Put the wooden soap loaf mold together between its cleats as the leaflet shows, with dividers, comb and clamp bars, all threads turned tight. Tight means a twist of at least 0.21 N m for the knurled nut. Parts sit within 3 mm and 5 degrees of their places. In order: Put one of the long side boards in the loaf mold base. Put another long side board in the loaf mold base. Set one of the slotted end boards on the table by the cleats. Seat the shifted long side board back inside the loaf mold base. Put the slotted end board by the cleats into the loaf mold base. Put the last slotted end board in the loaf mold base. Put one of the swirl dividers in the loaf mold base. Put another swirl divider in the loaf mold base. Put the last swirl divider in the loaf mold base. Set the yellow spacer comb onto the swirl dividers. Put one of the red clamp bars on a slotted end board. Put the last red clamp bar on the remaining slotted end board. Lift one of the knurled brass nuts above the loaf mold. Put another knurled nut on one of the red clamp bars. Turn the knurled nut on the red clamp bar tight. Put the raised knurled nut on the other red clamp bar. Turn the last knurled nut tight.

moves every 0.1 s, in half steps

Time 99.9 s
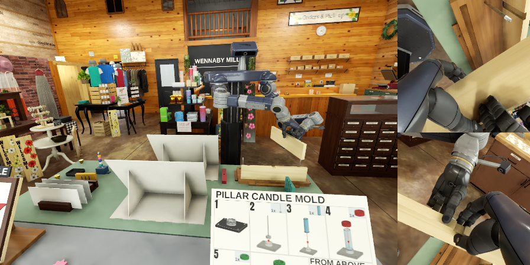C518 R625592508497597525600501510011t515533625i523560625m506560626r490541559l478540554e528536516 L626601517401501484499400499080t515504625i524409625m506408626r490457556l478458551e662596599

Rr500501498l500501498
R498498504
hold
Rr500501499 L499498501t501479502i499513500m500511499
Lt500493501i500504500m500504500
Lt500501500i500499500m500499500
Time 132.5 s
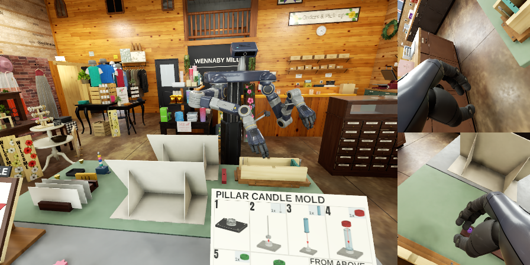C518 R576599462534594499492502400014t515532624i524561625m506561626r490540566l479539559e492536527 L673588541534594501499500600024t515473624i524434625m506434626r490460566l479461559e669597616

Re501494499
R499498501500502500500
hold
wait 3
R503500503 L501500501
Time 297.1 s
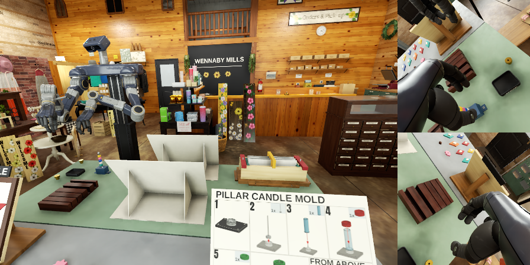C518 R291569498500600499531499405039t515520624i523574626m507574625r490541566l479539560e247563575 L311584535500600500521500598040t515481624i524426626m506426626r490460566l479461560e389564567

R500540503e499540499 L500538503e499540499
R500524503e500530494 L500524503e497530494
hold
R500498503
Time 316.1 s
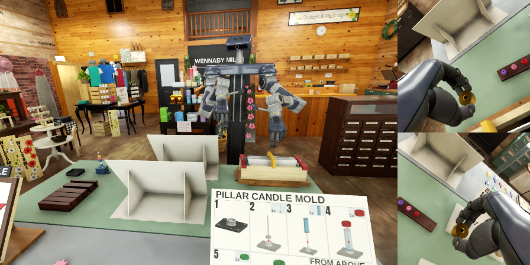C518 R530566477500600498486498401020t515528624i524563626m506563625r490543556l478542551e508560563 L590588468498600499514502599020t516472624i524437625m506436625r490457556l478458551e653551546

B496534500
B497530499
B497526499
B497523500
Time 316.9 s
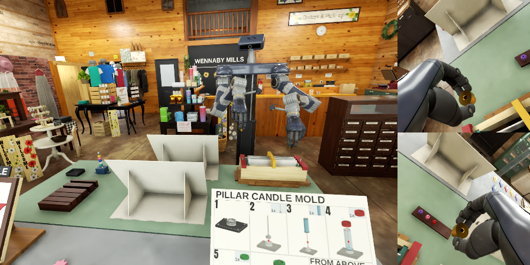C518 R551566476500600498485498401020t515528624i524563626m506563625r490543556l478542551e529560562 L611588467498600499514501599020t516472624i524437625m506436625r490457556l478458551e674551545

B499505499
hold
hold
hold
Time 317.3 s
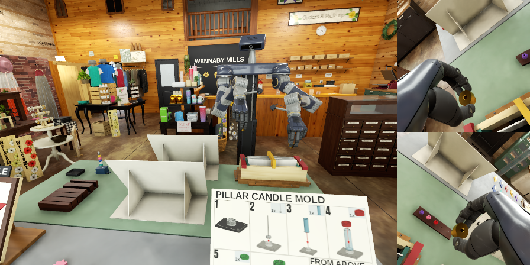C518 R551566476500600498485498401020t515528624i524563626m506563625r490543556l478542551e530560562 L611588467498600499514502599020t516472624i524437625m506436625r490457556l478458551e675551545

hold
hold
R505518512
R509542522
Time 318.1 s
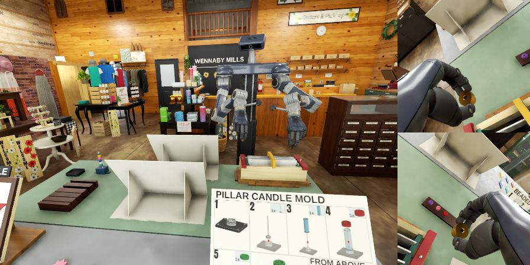C518 R554585484499600498486498401020t515528624i524563626m506563625r490543556l478542551e531573574 L611588467498600499514501599020t516472624i524437625m506436625r490457556l478458551e675551545

R517596542
R515590540
R513572534
R509552524
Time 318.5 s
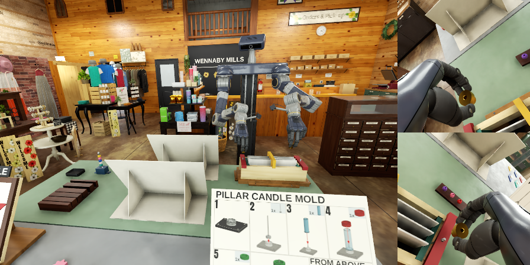C518 R558604492499600499487499401020t515528624i524563626m506563625r490543556l478542551e533583586 L611588467498600499515501599020t516472624i524437625m506436625r490457556l478458551e675551545

R504526513
hold
hold
R500502503503500500500
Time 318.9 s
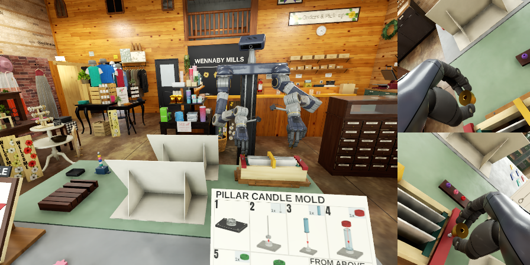C518 R558608493499600499487499401020t515528624i524563626m506563625r490543556l478542551e534585589 L611588467498600499515501599020t516472624i524437625m506436625r490457556l478458551e675551545

R500506503
R499508501t503509498
R497510503
R497510503
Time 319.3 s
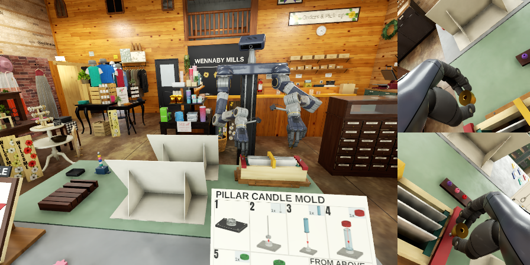C518 R558610493499600500487500401020t516528624i524563626m506563625r490543556l478542551e534585589 L611588467498600499514501599020t516472624i524437625m506436625r490457556l478458551e675551545

R500508503
R500506503
R500506503 Lt500493498i499504499m500505498
R500508503
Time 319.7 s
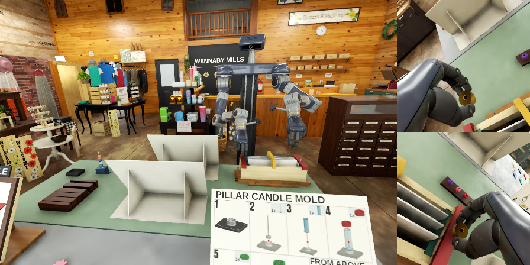C518 R558612493499600500487500401020t516528624i524563626m506563625r490543556l478542551e534585589 L611588467498600499514501599020t516472624i524437625m506436625r490457556l478458551e675551545

R500508503t500510498
R500506503
R500504503
R500502503
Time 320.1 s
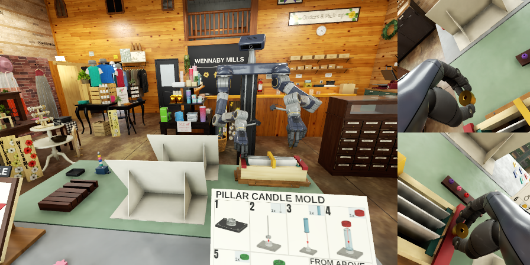C518 R558614493499600500487500401020t515528625i524563626m506563625r490543556l478542551e534586590 L611588467498600499514501599020t515472624i524437625m506436625r490457556l478458551e675551545

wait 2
Rt501505499i499496499m500499500
R500500503t500499500i500499500m500499500
Rt500498500i500502500m500502500
Rt500497500i500503500m500503500
Rt500496500i500504500m500504500
Rt500496500i500506500m500506500r500499502l500499501
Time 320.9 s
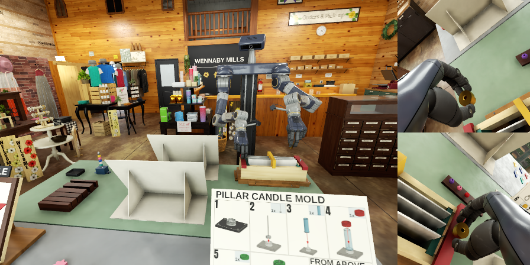C518 R558614494499600500487500401028t515524625i524567626m506567625r490543556l478542551e534586590 L611588467498600499514501599020t515472624i524437625m506436625r490457556l478458551e675551545

Rr500497503l500499503
Rt500499500r500499505
Rr500499503l501498506
Rr500500502l501500503
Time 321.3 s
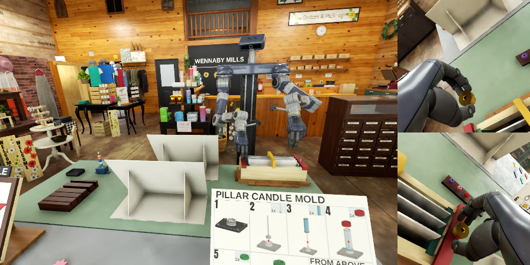C518 R558614494499600500487500401034t515522625i524571626m506571625r490541561l478540556e534586590 L611588467498600499514502599020t515472624i524437625m506436625r490457556l478458551e675551545

R499496493r500500502l500500503
R498496477r500500502l500500502e491484473
R508496471500500497500r500500502l500500502
R531496474t501504499r500500502
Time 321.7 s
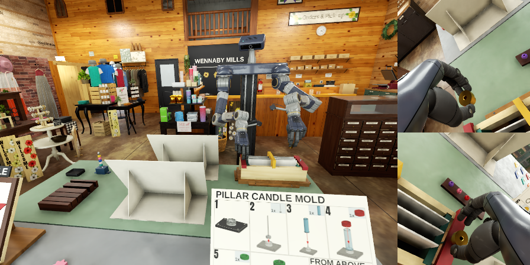C518 R559614489500600501487501401042t513514625i524571626m506571625r490541563l478540558e533583586 L611588467498600499514502599020t515472624i524437625m506436625r490457556l478458551e675551545

R539496504t502510499r500500502l501500501
R530498554t503511499r500500502
R503500568t501504500r500500502
R469498540t500499500l500499501
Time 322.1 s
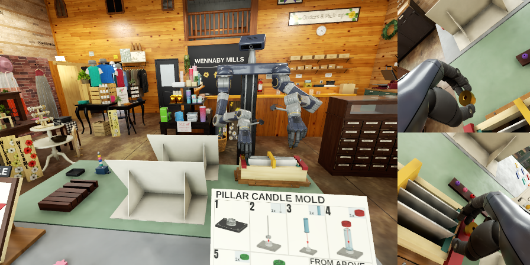C518 R564613497501600500487500401033t516525624i524571626m507575626r490541565l479540559e535586591 L611588467498600499514501599020t515472624i524437625m506436625r490457556l478458551e675551545

R447500516501500501500r500499501
R434502514m498493498
R444502495i500499499m498487497
R459502456i497491498m499489497
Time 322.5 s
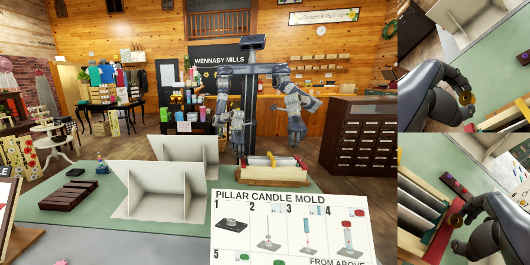C518 R554614497500600500487500401037t515523624i525577626m506572625r490540566l478539560e533587594 L612588467498600499514501599020t515472624i524437625m506436625r490457556l478458551e675551545

R494498443i498491498m500498500
R530498467i499498500m500501501
R554500488i500500501m500503501
R563498491
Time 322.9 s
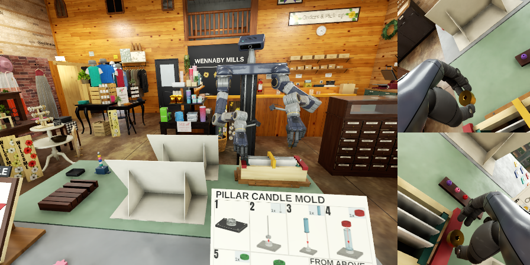C518 R558614489500600501487501401040t505515624i523570625m506570625r490540566l478539560e533583586 L610588467498600499515502599020t515472624i524437625m506436625r490457556l478458551e675551545

R555496512t510506500
R536496551t512512500
R502500564t504506500
R467498538t500501500e486514532 Lt499493499i499504499
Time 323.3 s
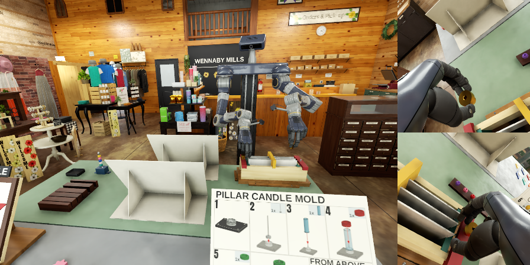C518 R564613497500600500488500401034t517524624i523570626m507576626r490540566l478539560e536587591 L612588467498600499514501599020t515472624i524437625m506436625r490457556l478458551e675551545

R446500518t498499500
R434502514m499492499
R445502496m499488498
R461502455m500490498
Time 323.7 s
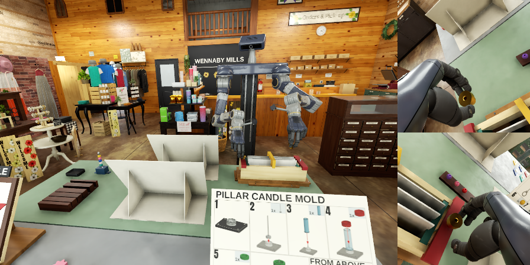C518 R553614496500600500487500401033t516523624i524573626m506570625r490540566l478539560e532587594 L611588467498600499515502599020t514473625i524438625m506436625r490457556l478458551e675551545

R495500442i498492498m500499499
R531498466i500498499m500502500 Lt501492498m500504499
R551498488i500501500
R561498490i501502501
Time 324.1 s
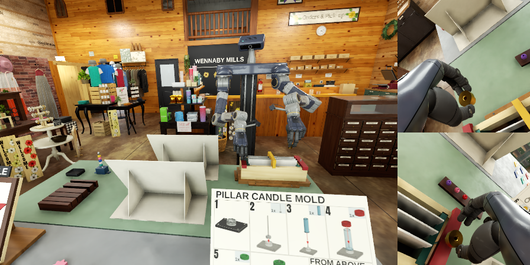C518 R557614489499600501487501401039t504516624i523570625m506570625r490540566l478539560e533583586 L610588467499600499515501599020t515472624i524437625m506436625r490457556l478458551e675551545

R558498512t512504501
R540496553t515512500
R505500564t506507500
R469500537t500502500
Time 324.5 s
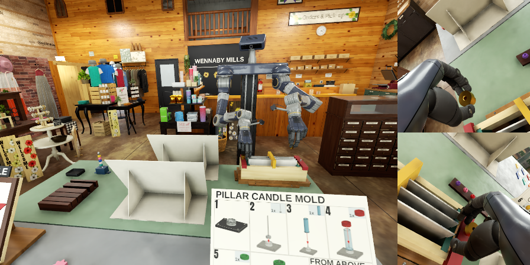C518 R564614497500600500488500401034t518524624i524571626m507576626r490540566l478539560e535586591 L612588467498600499514501599020t515472624i524437625m506436625r490457556l478458551e675551545

R444500516t497499500
R433502516m498493499
R445502496m498489498
R464502455i497491499m499491498
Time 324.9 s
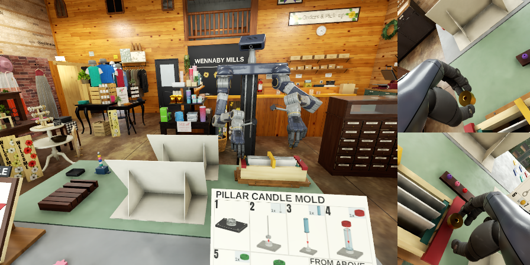C518 R553614496500600500487500401034t515523624i525574626m506570625r490540566l478539560e533588594 L611588467498600499515502599020t515472624i524437625m506436625r490457556l478458551e675551545

R494498440i498491498m500499499e488466440
R530498467i499498499m500501500
R550500489
R560498491i500502501m500502501
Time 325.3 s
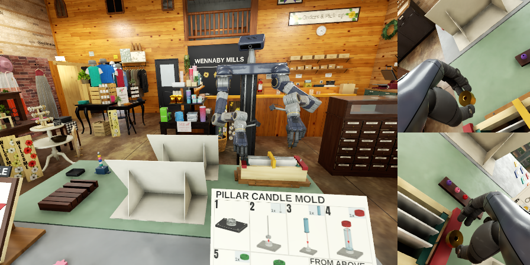C518 R557614489500600501487501401038t504516624i523570625m506570625r490540566l478539560e533583586 L610588467499600499515501599020t515472624i524437625m506436625r490457556l478458551e675551545

R558496512t511505501
R540496553t515512500
R505500564t506507500
R469500537t500501500
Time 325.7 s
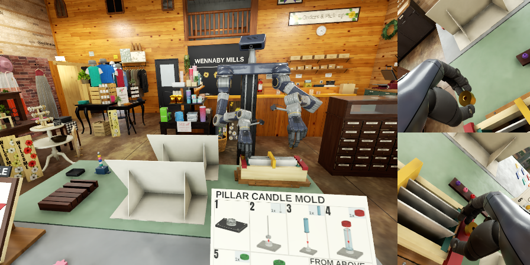C518 R564614497500600500488500401034t518524624i523571626m507576627r490540566l478539560e535586591 L612588467498600499514501599020t515472624i524437625m506436625r490457556l478458551e675551545

R444500516m500497499
R433502516t497499500m499492498
R445502496m498488498
R461502455i498491499m499490498
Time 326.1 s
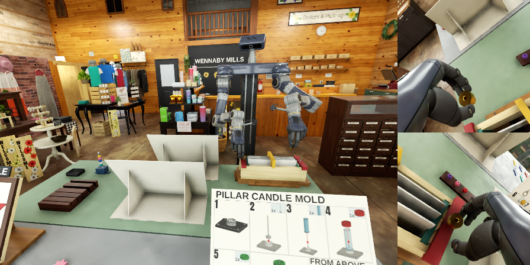C518 R553614496500600500487500401033t515523624i524574626m506570625r490540566l478539560e533587594 L611588467498600499515502599020t515472624i524437625m506436625r490457556l478458551e675551545

R494498440i499491498m500499500
R531498466i500498499m500502500
R553500489
R561498493t505501500i500502500
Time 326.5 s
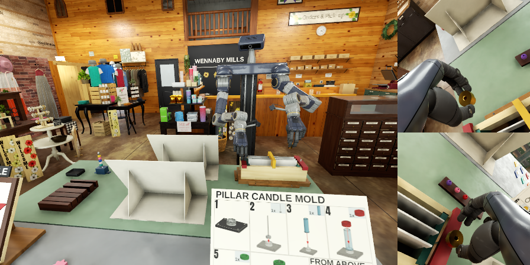C518 R558614489500600501487501401038t504516624i524570625m506570625r490540566l478539560e533583586 L610588467499600499515501599020t515472624i524437625m506436625r490457556l478458551e675551545

R556498514t512504500e509498492
R539496551t515511500 Lt502492498m500504498
R503500562t506506499
R469500537t500501500
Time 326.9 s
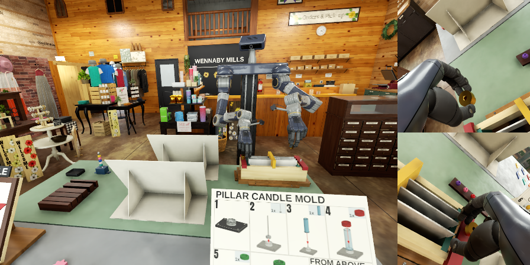C518 R564614497500600500488500401034t518524624i524571625m507576626r490540566l478539560e535586591 L612588467498600499514501599020t516472624i524437625m506437625r490457556l478458551e675551545

R444500516i500500501
R433500516t497499501m499493499
R445502496m498488498
R462504456i498491499m499491498
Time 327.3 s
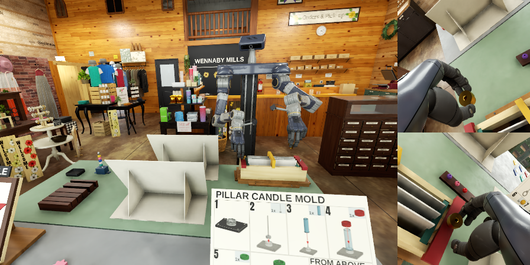C518 R553614496500600500487500401034t515523625i524573626m506569625r490540566l478539560e533587594 L611588467498600499515502599020t516472624i524437625m506437625r490457556l478458551e675551545

R495498442i499492499m500499500
R531498466i500498499m500502500
R551500488
R560498491i500501500m500502500
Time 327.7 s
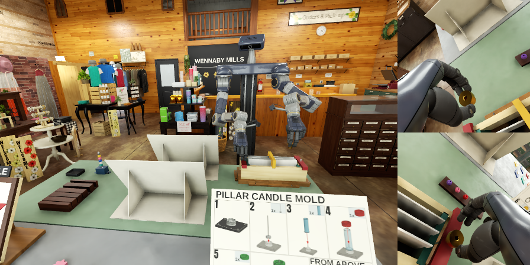C518 R558615489500600501487501401039t504516624i524570625m506570625r490540566l478539560e533583586 L610588467498600499515501599020t516472624i524437625m506437625r490457556l478458551e675551545

R555498512t512505500
R539496551t514512499
R505500564t506507499 Lt499492498
R469500537t500501500
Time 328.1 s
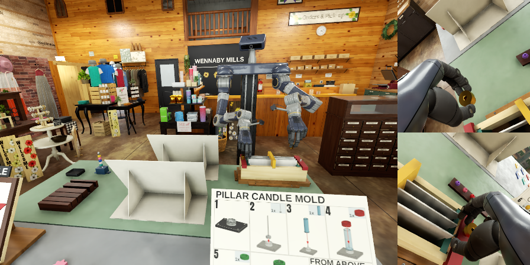C518 R564614497500600500488500401035t518525624i524572626m507576626r490540566l478539560e536587591 L612588467498600499514501599020t515472624i524437625m506437625r490457556l478458551e675551545

R447502519t498499501m500498500
R434502517t497498500m499493499e482504519
R445502496m499489498e480496496
R461504455i498491499m499491498
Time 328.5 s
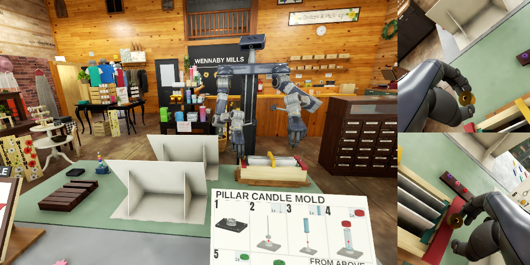C518 R553615496500600500487500401034t515523624i524573626m506570625r490540566l478539560e533587594 L611588467498600499515501599020t515472624i524437625m506436625r490457556l478458551e675551545

R494500440i498492499m500498500
R531498466i500499499m500501500
R541498503i500501500
R531496528m500502500
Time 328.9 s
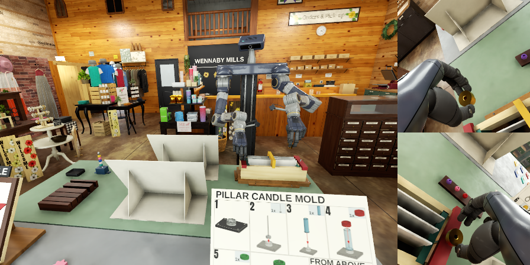C518 R556615491500600501487501401035t508520624i524570625m506570625r490540566l478539560e533584587 L610588467498600499515501599020t515472624i524437625m506436625r490457556l478458551e675552545

R517496530t510503501
R506498516t508504500
Rt502502500
Rt499500500
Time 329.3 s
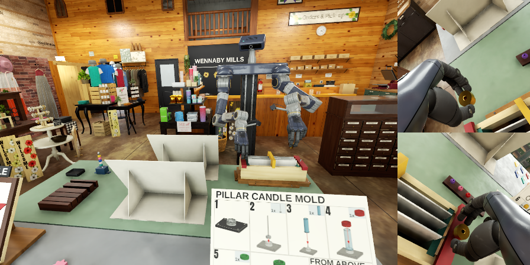C518 R559614493500600500487500401033t517523624i524571625m506571625r490540566l478539560e534586590 L611588467498600499514502599020t515472624i524437625m506436625r490457556l478458551e675551545

Lt502492499
R498498504
R499498501
R498498489
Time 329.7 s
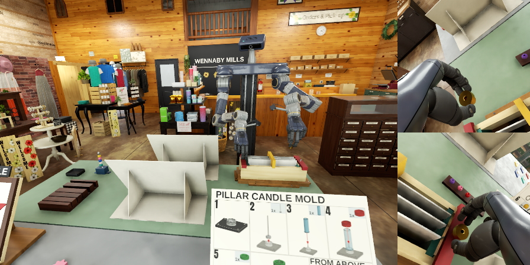C518 R558615493500600501487501401033t515523624i524571625m506571625r490540566l478539560e533586590 L611588467498600499514502599020t516472625i524437625m506437625r490457556l478458551e675552545

R498496474
R517496474499500499500
R536496486t501506499 Lt500492498
R536498530t502510499
